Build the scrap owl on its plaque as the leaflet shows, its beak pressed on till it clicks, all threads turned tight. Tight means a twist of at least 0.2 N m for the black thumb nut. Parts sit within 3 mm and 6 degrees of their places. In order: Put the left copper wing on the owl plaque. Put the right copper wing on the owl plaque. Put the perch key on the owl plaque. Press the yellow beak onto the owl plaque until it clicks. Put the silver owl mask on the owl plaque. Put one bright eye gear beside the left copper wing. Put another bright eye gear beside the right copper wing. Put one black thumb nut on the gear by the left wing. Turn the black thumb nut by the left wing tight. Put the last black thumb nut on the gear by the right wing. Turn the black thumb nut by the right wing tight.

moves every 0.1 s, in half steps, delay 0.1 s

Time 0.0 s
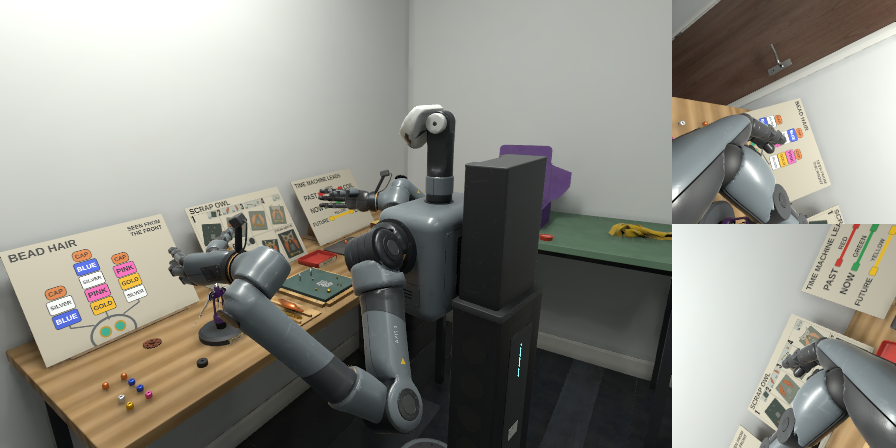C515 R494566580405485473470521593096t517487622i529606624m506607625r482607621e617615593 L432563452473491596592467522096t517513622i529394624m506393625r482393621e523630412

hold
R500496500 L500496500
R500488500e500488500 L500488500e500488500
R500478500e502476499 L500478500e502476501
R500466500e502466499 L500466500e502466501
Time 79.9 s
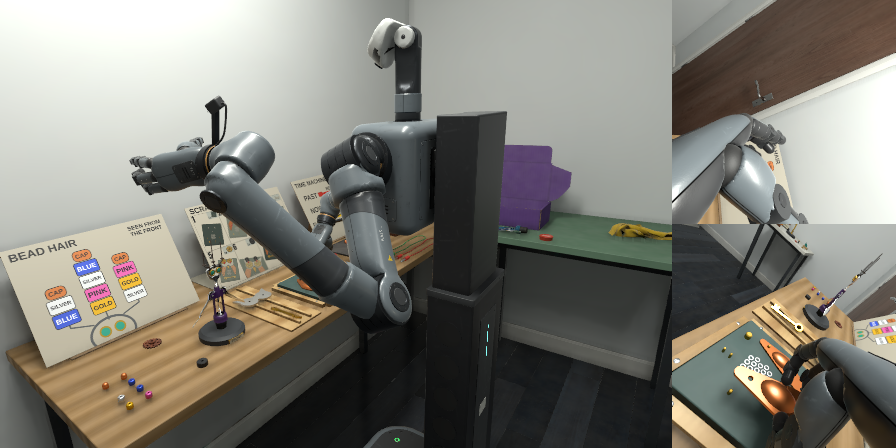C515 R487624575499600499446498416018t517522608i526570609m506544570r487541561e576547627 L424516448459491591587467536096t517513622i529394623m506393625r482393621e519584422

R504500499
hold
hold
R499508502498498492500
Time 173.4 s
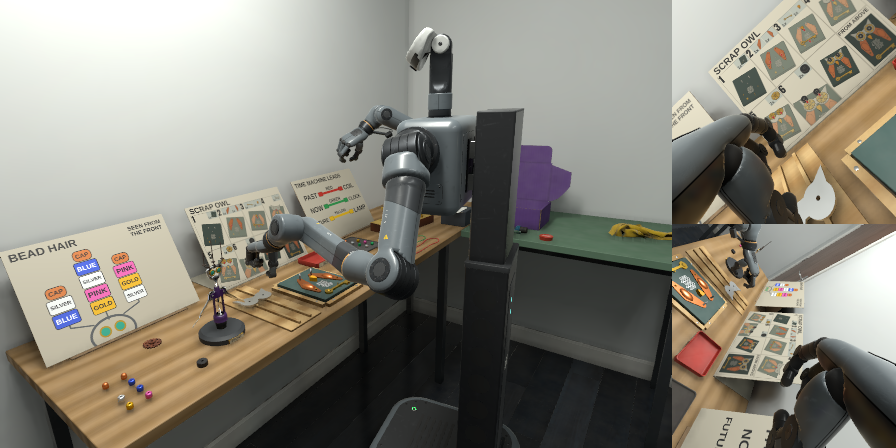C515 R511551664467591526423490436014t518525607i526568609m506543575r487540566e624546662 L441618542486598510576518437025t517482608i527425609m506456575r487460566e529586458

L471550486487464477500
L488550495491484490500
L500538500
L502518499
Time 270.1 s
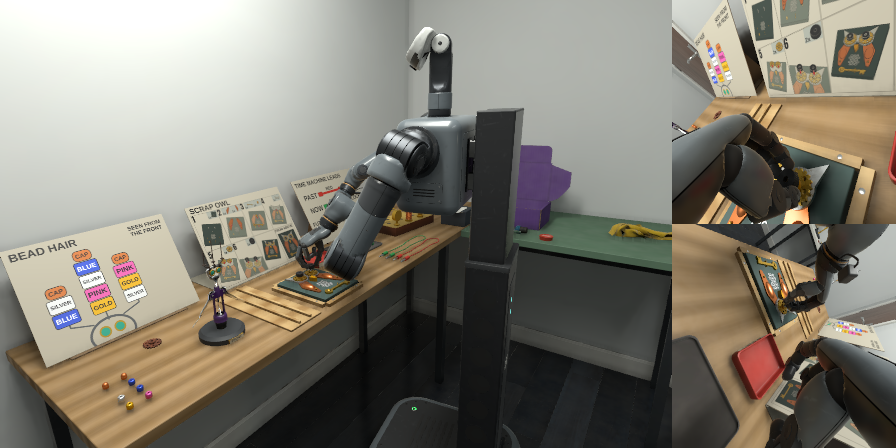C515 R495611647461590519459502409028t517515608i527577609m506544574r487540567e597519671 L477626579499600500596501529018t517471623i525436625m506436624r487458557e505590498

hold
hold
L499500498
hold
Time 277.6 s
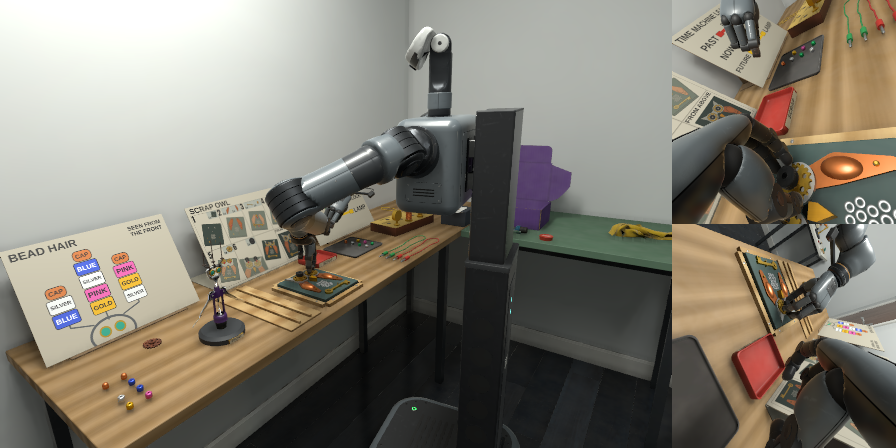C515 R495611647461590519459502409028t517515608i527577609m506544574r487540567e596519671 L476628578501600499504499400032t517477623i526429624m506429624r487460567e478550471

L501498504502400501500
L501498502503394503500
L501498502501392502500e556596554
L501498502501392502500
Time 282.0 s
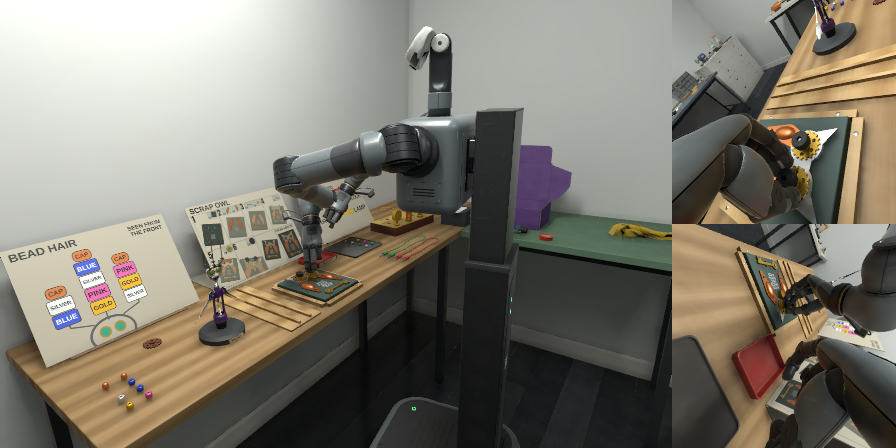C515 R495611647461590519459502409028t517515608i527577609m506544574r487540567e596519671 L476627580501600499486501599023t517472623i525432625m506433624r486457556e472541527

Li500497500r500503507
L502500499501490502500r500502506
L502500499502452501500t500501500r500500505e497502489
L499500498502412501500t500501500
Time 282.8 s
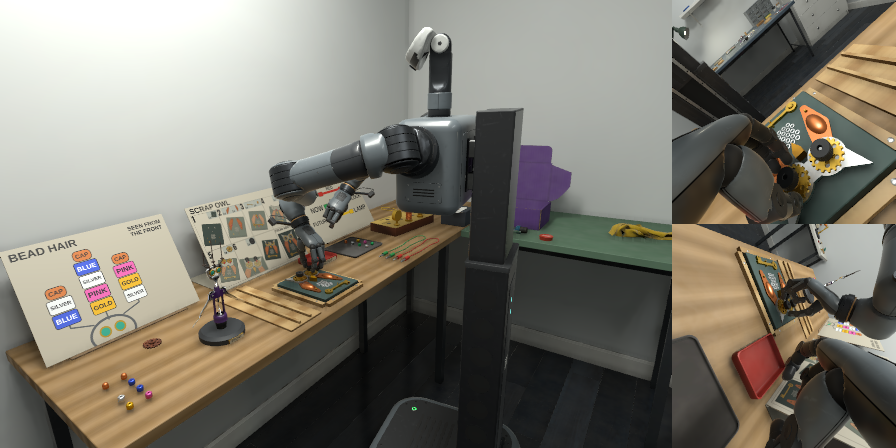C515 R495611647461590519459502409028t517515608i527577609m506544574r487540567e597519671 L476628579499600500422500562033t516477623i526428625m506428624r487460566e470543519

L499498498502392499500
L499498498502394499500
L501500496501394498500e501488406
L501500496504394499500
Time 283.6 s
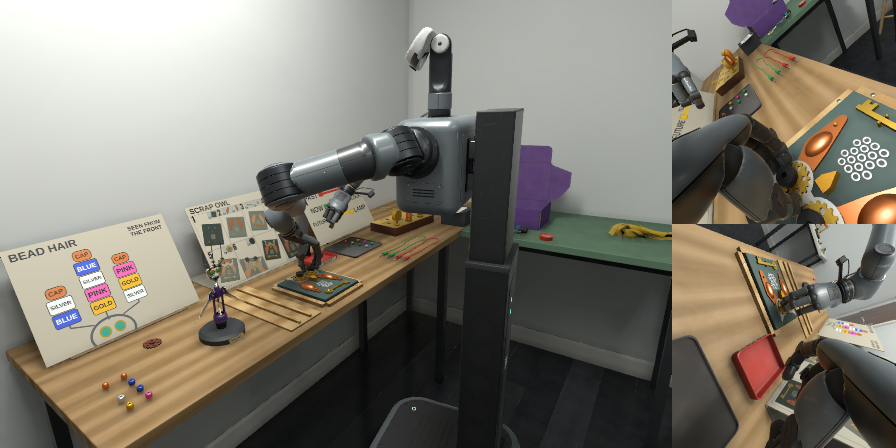C515 R495611646461590519459502409028t517515608i527577609m506544574r487540567e597519671 L476628578500600498439498421033t516478623i526428625m506428624r487460567e470539484

L507500502504428499500
L506500500502428501500e542566445
L505498503502426501500
L505498503502422501500
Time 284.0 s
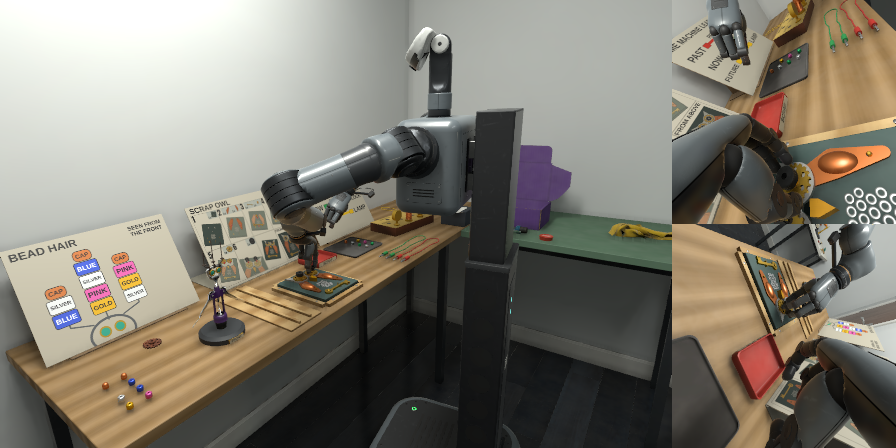C515 R495611647461590519459502409028t517515608i527577609m506544574r487540567e597519671 L476628578501600498492498400033t516478623i526428625m506428624r487460567e476545472

L502498501502410501500
L501498502502398501500
L499498504503394503500e557600531
L499498504501392504500
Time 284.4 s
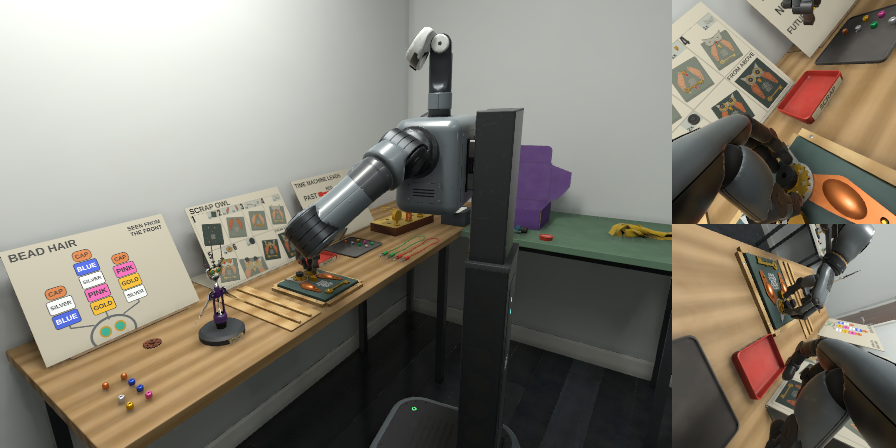C515 R495611647461590519459502409028t517515608i527577609m506544574r487540567e597519671 L477628578502600499556498417033t517478623i526428625m506428624r487460567e488566469

L501498504501392502500e548586577
L501498504500394500500t500498500i500503500m500503500
L499496502500394500500t500492500i499508500m500508500
L501498502498402501500t500489500i499511500m500512500e549548598
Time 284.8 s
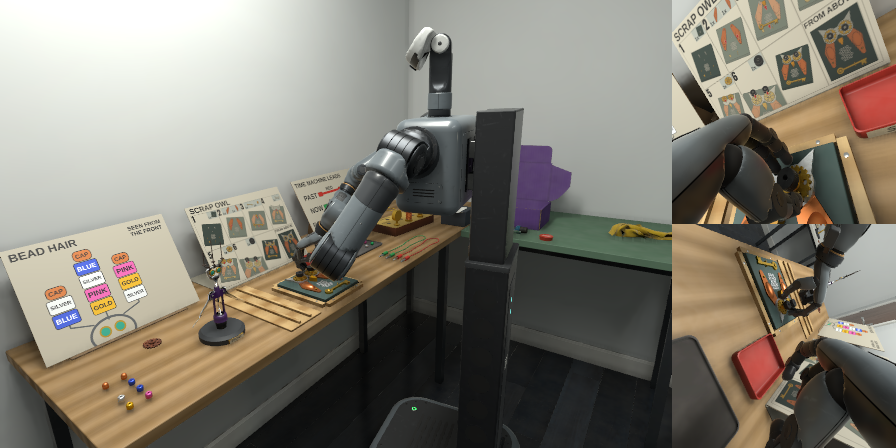C515 R495611647461590519459502409028t517515608i527577609m506544574r487540567e597519671 L477628579501600501599499483032t517477623i526429625m506429624r487460567e499584484

L502498501499442502500t500495500i499505500m500505500
L502498501499482502500t501498499i500501499m500500499r500500499
L502500499498498501500t502493498i500502499m500502498r500500497
Lt502489497i500505498m500505497
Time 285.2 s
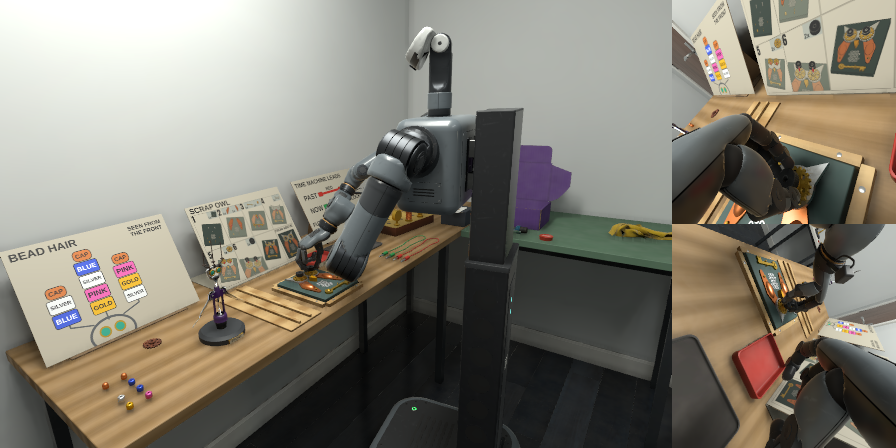C515 R495611647461590519459502409028t517515608i527577609m506544574r487540567e596519671 L477628579500600501596499529020t516472623i525435625m506435625r487460566e506591496

L500498500498510501500t502490497r500500497
L500498500499552502500t501489497i499507498m500506498r500500497
L500498500499594502500r500500497e449452409
L499498498500612500500r500500497
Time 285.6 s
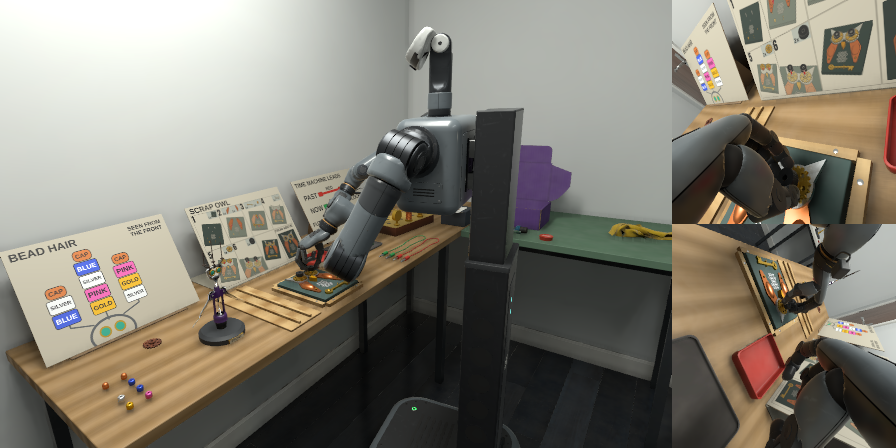C515 R495611647461590519459502409028t517515608i527577609m506544574r487540567e596519671 L477628579500600500599500512018t517470623i525435624m506435624r487460563e504589492

L499498498500616500500r500500497
L499498498500616500500e445406416
L499500498500616500500r500499498
L499500498500616500500
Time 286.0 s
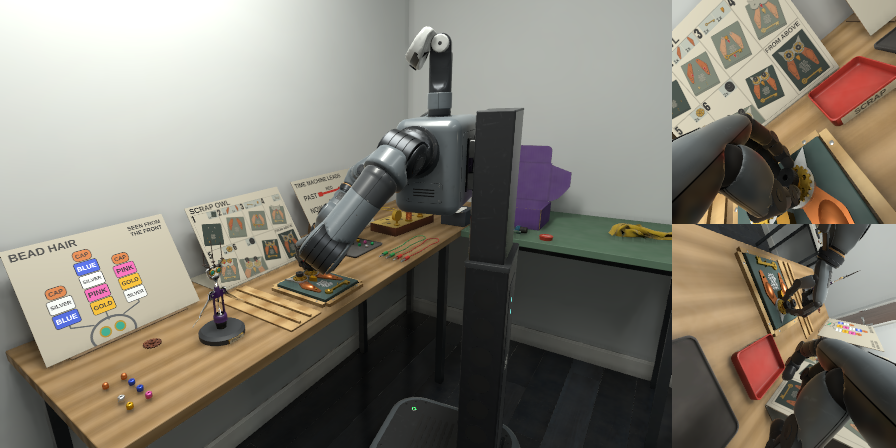C515 R495611646461590519459502409028t517515608i527577609m506544574r487540567e596519671 L477628579499600499573500432018t517470623i525435624m506436624r487460559e491572472

L499500498499612498500
L499500498501592498500r500499499
L498500499501574498500
L498500499499566498500
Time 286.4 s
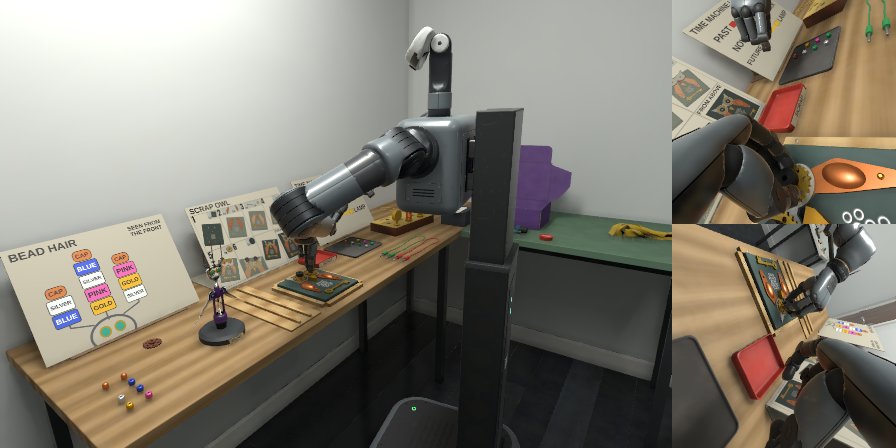C515 R495611647461590519459502409028t517515608i527577609m506544574r487540567e597519671 L477628578499600500502500400018t517470623i525436624m506436624r487459558e478549470

L496502499498564501500
L496502499498564501500
L496500501498566499500e487502539
L496500501498572499500
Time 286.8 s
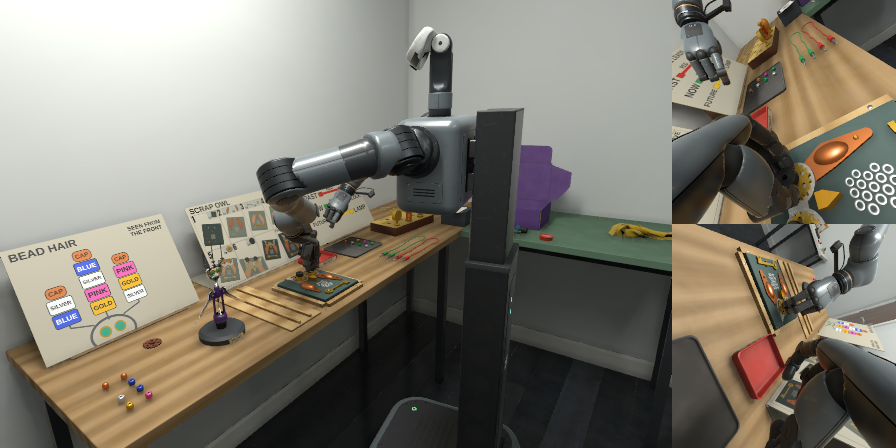C515 R496611647461590519459502409028t517515608i527577609m506544574r487540567e597519671 L476628579499600500454500411017t517469623i525435624m506436624r487458557e470536481

L496500501499590498500
L497500503498608499500
L497500503498616501500
L499500502498616501500t499491497r500499499
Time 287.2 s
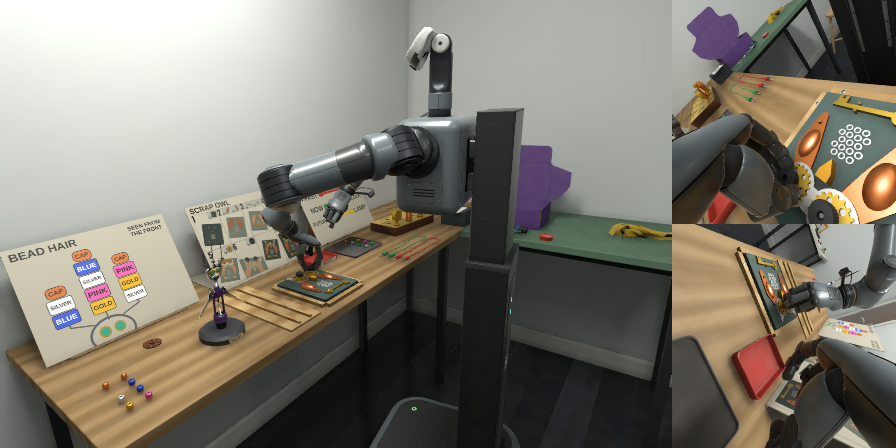C515 R495611646461590519459502409028t517515608i527577609m506544574r487540567e597519671 L476627579500600501409500459017t517469623i525435624m506436624r487458557e469542494

L499498502498616501500e504506603
L499500504496616501500e508488602
L499500504496616501500e511482591
L501498502498616501500
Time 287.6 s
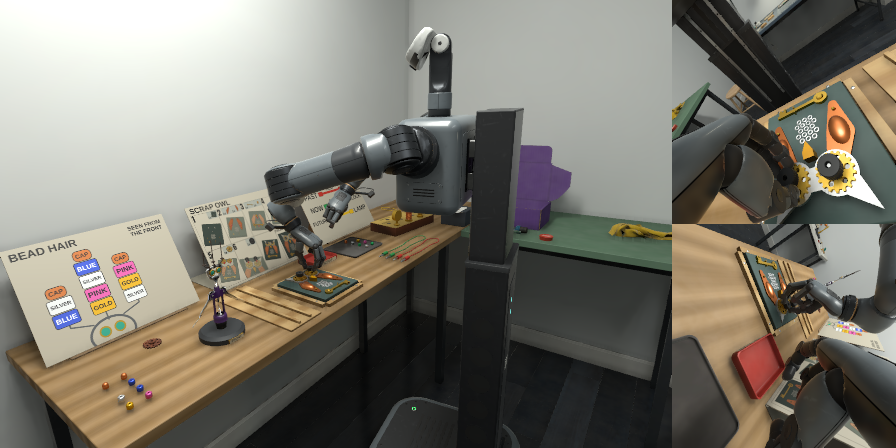C515 R495611647461590519459502409028t517515608i527577609m506544574r487540567e596519671 L476627579501600501410500544018t517469623i525435624m506436624r486457556e469543515

L501500502499616502500e511486551
L501500502499606502500t500493499i500505499m500504499
L502498501499566502500t500498500i500501500m500501500
L502500501498526501500t501500500i500499500m500499500
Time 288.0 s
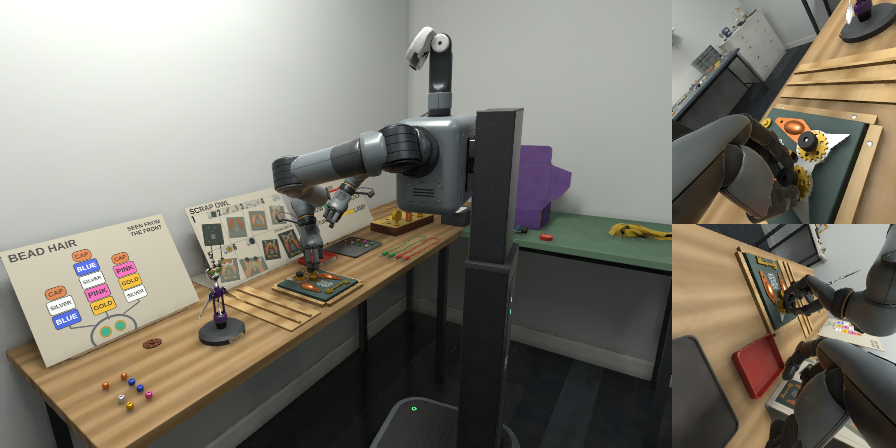C515 R495611647461590519459502409028t517515608i527577609m506544574r487540567e596519671 L476627580501600500474500596018t516470623i525435624m506435624r486457556e471540526

Lt500501500i500498500m500498500
L500500500t500502500i500498500m500498500
Lt500502500i500497500m500497500
Lt500504500i500496500m500496500
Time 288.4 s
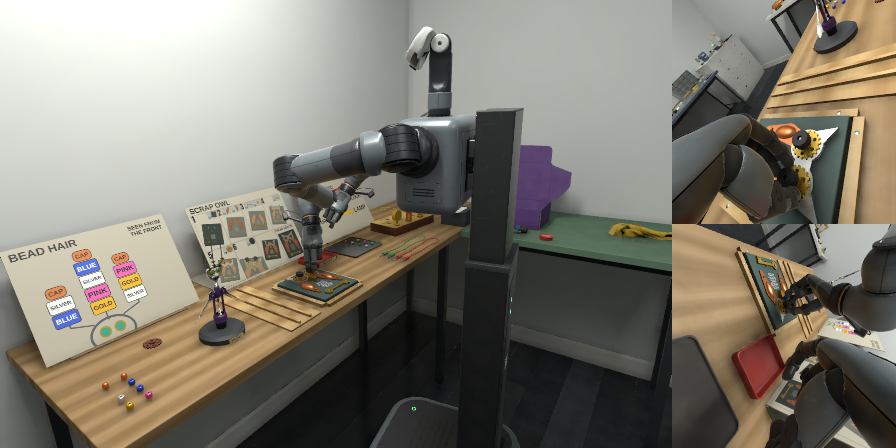C515 R495611647461590519459502409028t517515608i527577609m506544574r487540567e596519671 L477627580501600500485501599022t517472623i525433625m506434624r486457556e472540527

Lr500501502
Lt500504500m500497500r500502506
L500500500501494502500i500499500r500503507
L498500501501456502500t500502500r500502507e498502492
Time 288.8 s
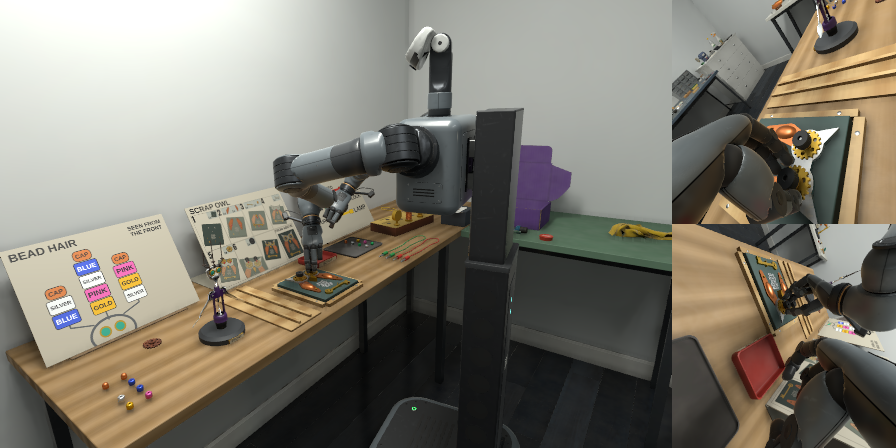C515 R495611647461590519459502409028t517515608i527577609m506544574r487540567e596519671 L477627580501600500485501599029t517475623i526429625m506430624r487458558e472540527

L498500499501414502500r500501505
L497500497500398500500r500500503
L497500497502396499500e489510451
L497500497502394499500
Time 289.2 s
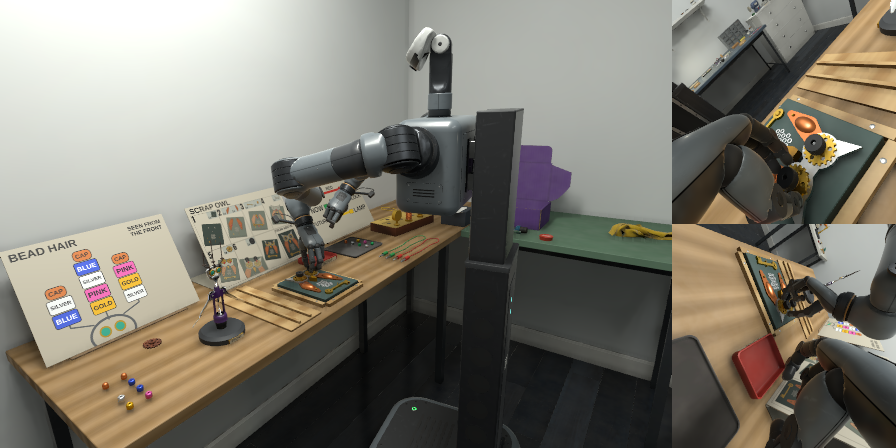C515 R495611647461590519459502409028t517515608i527577609m506544574r487540567e597520671 L476627580499600499437500578032t517477623i526429625m506429624r487460566e471542523

L499500496501392498500t500501500e488502426
L501500498501394498500
L501498498502394499500
L501500496502394499500e500488402
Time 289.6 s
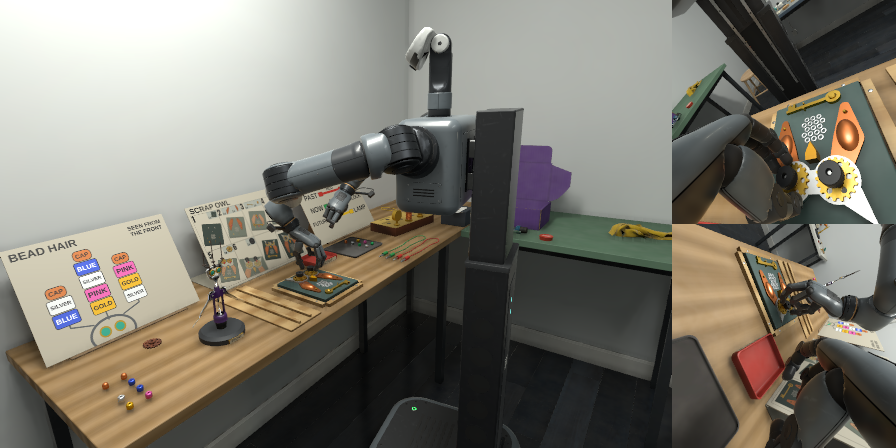C515 R495611647461590519459502409028t517515608i527577609m506544574r487540567e597519671 L476628579500600499400500508032t517478623i526429625m506429624r487460566e468543508

L501500496504394499500
L503500497504398499500e507474414
L503500497502402499500r500500501
L504500499502414499500
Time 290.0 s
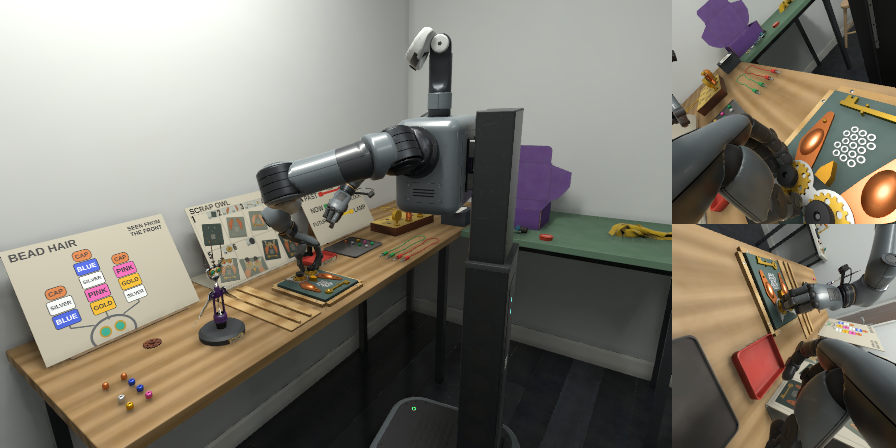C515 R495611646461590519459502409028t517515608i527577609m506544574r487540567e596519671 L475628578500600499425499434032t517478623i526429625m506429624r487460566e469539488

L504500501504426499500e517502447
L507500502504432499500e529538443
L509498502502432499500e544574439
L506498500502426501500e554590444
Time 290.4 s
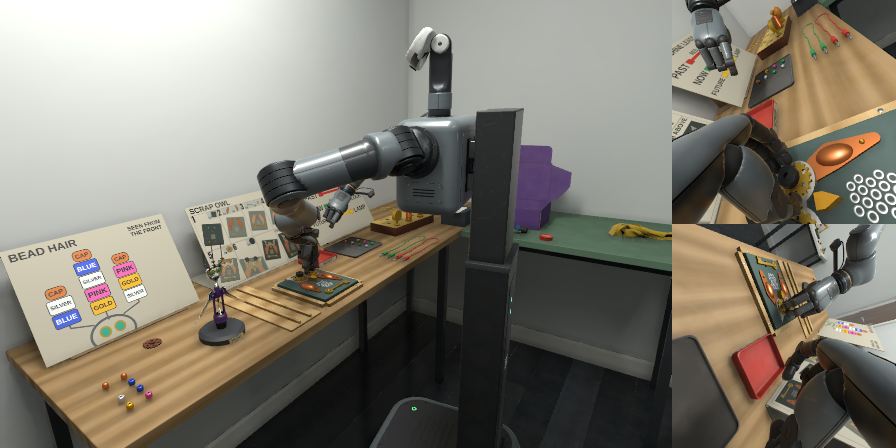C515 R495611647461590519459502409028t517515608i527577609m506544574r487540567e597519671 L476628578501600499475499403033t517478623i526429625m506429624r487460567e472540477

L502500499502420501500
L501498502502410501500
L501498504503400503500
L501498504501394504500
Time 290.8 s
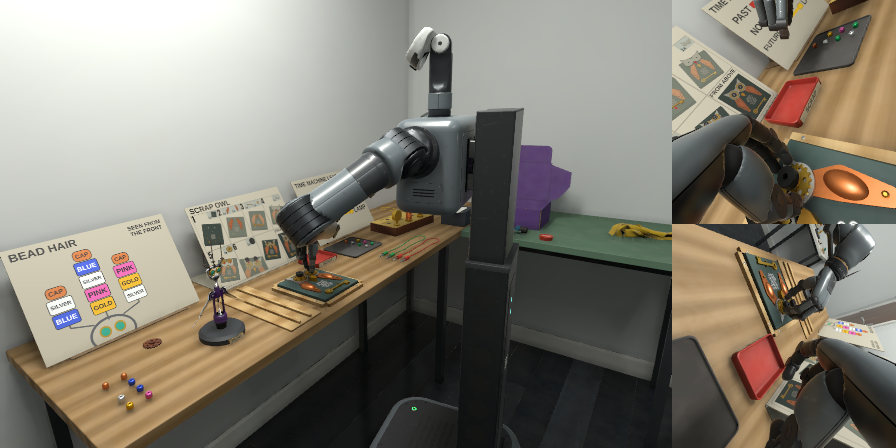C515 R495611646461590519459502409028t517515608i527577609m506544574r487540567e597519671 L477628578502600499535499406033t517478623i526429625m506429624r487460567e484559468

L503498503501392502500e555596552
L501498502501392502500
L501498502501394502500t500499500i500502500m500502500
L501498504500394500500t500494500i499508500m500507500e550566602
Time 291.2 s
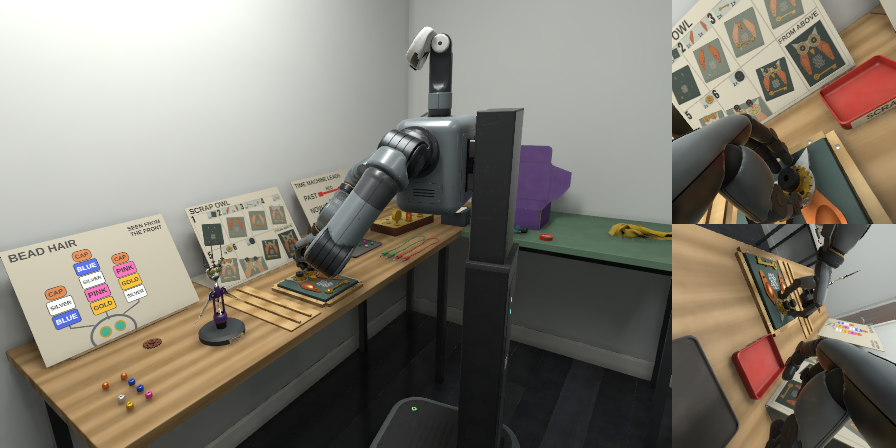C515 R495611647461590519459502409028t517515608i527577609m506544574r487540567e597519671 L477628579501600501592499461033t517478623i526429625m506429624r487460567e497580478

L501498504498398501500t500489500i499512500m500511500
L502498501499434502500i499508500m500510500
L502498501499476502500t500498501i499506500m500505500
L502500499498496501500t501499500i500503499m500502499r500500499
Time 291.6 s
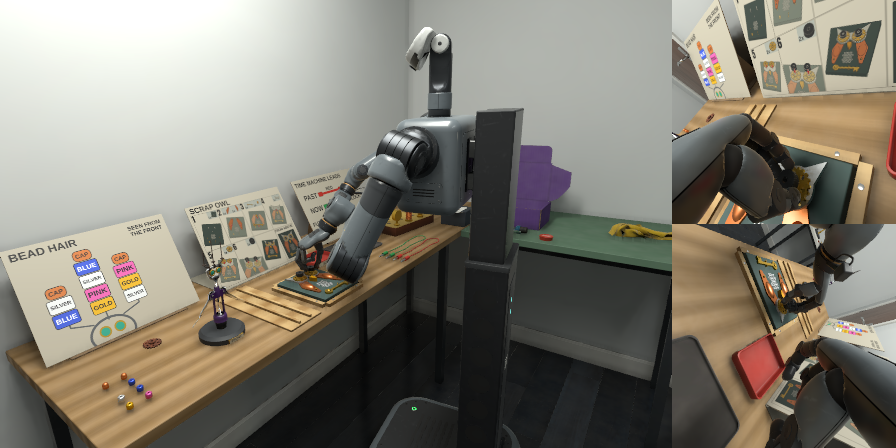C515 R495611647461590519459502409028t517515608i527577609m506544574r487540567e597519671 L477628579500600501596500527019t516472624i525437625m506436625r487460567e507591496

Lt502494498i500505498m500504497r500500497
L502500499500506500500t502488496i500507497m500506497
L504500501498544501500r500500497
L504500499496588501500t501487497i499508498m500507498r500500497e452458416
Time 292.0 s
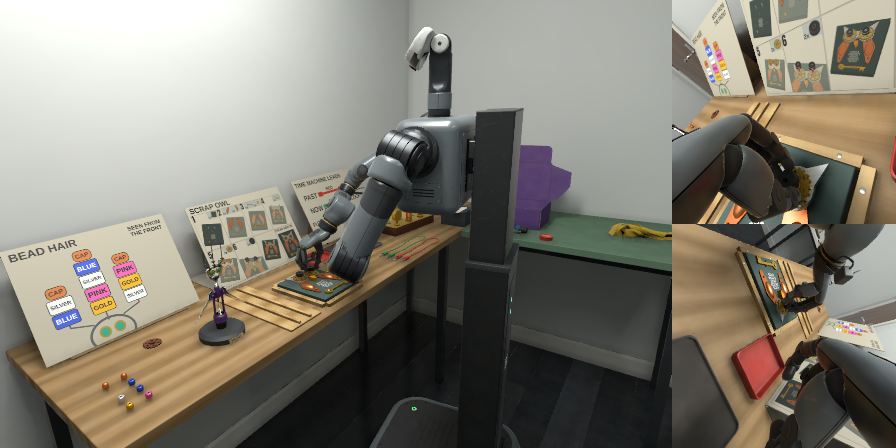C515 R495611647461590519459502409028t517515608i527577609m506544574r487540567e597519671 L477628579500600501596500527018t517472623i525437625m506437624r487460565e507591496

L503500497498610501500t501488497i499509498r500500497
L503500497500614500500r500500497e445422400
L503502497500616500500r500500497
L501502498498616499500
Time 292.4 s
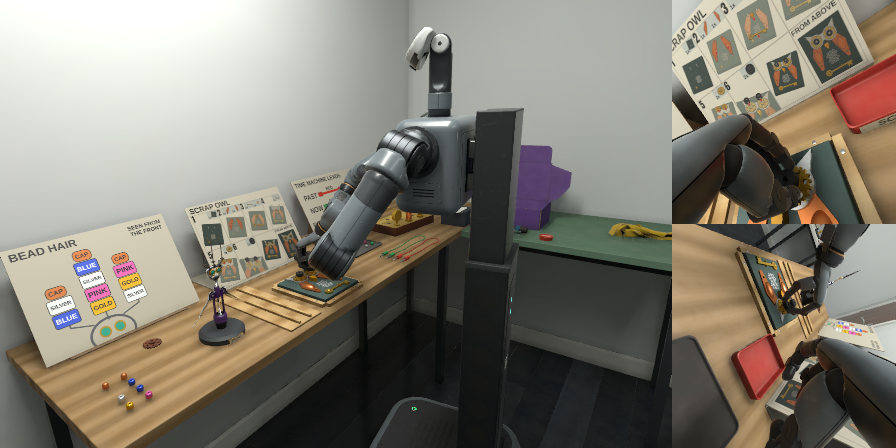C515 R495611646461590519459502409028t517515608i527577609m506544574r487540567e597519671 L477628579499600500589501454017t517471623i525437625m506437625r487460561e496579477

L501502498498616499500m500507497r500499497e436390461
L501504496499614498500
L499504496501596498500
L499504496501576498500r500499499
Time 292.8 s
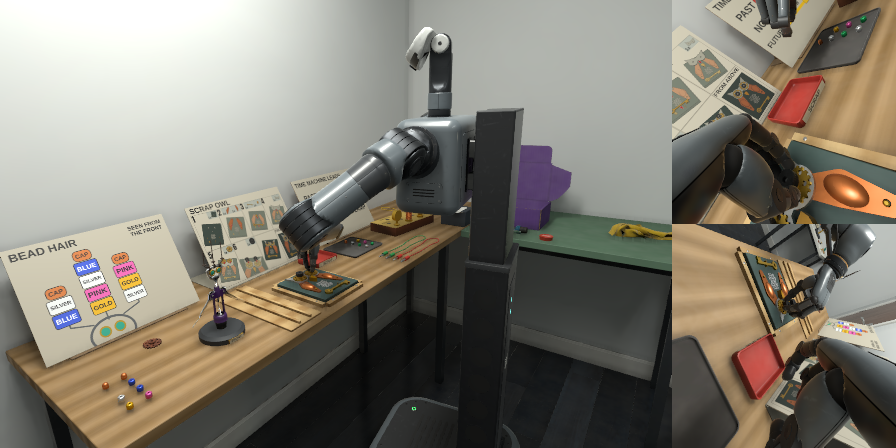C515 R495611647461590519459502409028t517515608i527577609m506544574r487540567e597519671 L477628579499600499520499402017t516471623i525437625m506437625r487459558e482556469

L499504496499568498500
L497504497498568499500
L495504497496568501500
L495502497496570501500e485502546
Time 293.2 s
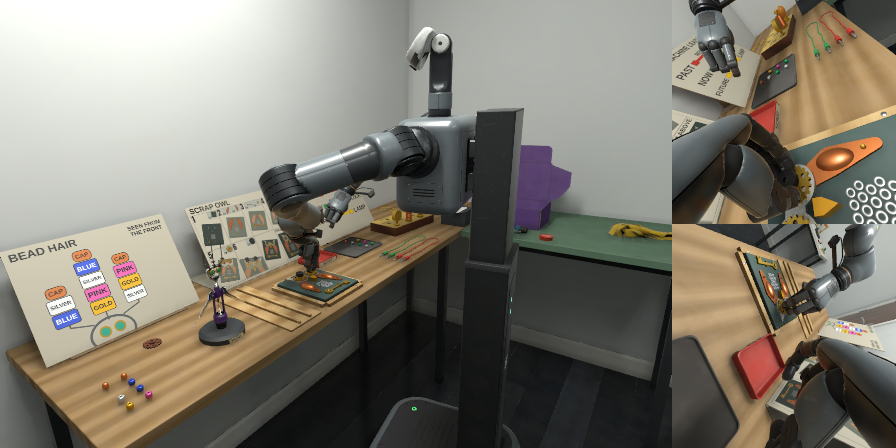C515 R495611647461590519459502409028t517515608i527577609m506544574r487540567e597519671 L477628579499600501465501406017t517471623i525437625m506437624r487458557e472538478

L496502499498576499500e495540545
L496502499498594499500
L494502502498610499500
L495502504498616501500
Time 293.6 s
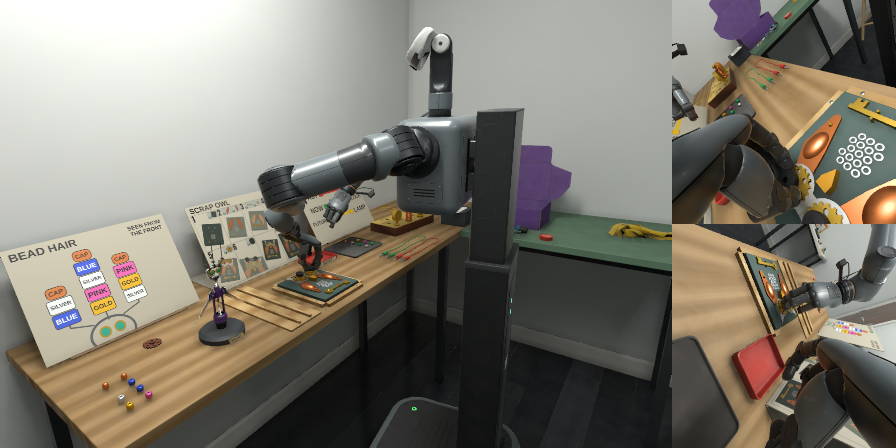C515 R495611646461590519459502409028t517515608i527577609m506544574r487540567e597519671 L477627579499600501418500442017t517471623i525437625m506437624r487458557e469542488

L497502503498616501500e498510605
L497502503496616501500
L497502505496616501500e508490602
L499502504497616503500e509480593
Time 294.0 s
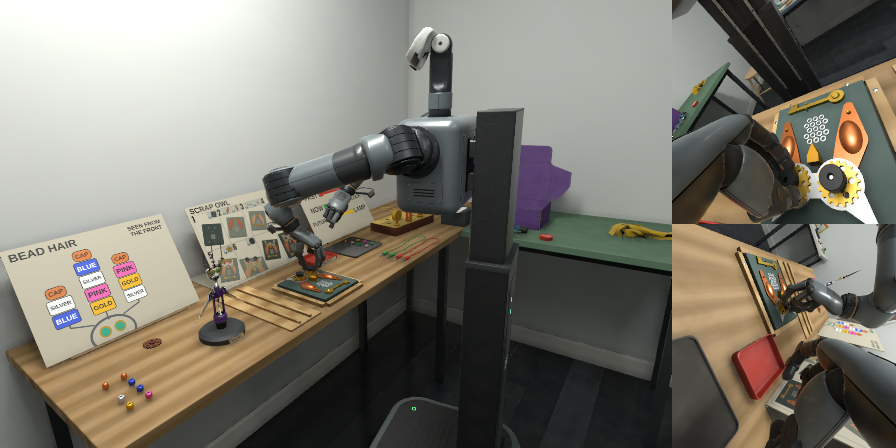C515 R495611647461590519459502409028t517515608i527577609m506544574r487540567e596519671 L476627579501600501403500526017t517471623i525437625m506437624r487458557e469545510

L499502504497616503500t499489497r500499499
L501502504499616502500
L501502504498604501500t499492498i500506498m500504499e508484539
L501502504498562501500t500498500i500501500m500501500r500501501
